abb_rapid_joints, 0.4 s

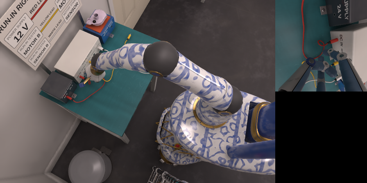R joints -6 44 -11 96 19 20 36, 646 -23 64, 37 -3 -93, 56 -79 24, 21, tips 0 28 102, 12 6 146, -12 7 147. Torso joints 540. Base. Camera 291 287 1021, 11 -30 -95, -96 -29 -2
MoveAbsJ [-6.3,43.7,-11.2,96.4,18.7,19.8,35.8], vmax, fine, tool0;
g_MoveTo 21.1;
Set_thumb [0.0,28.2,101.7];
Set_index [12.1,6.5,146.5];
Set_middle [-12.0,6.8,146.6];
Set_torso [539.6];
Set_base [0.0,0.0,0.0];

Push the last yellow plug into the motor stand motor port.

MoveAbsJ [-4.7,46.9,-16.3,91.8,0.2,29.3,-5.4], vmax, fine, tool0;
g_MoveTo 20.7;
Set_thumb [0.0,28.2,101.8];
Set_index [11.7,6.6,146.3];
Set_middle [-12.4,6.9,146.5];
Set_base [0.2,0.0,0.0];
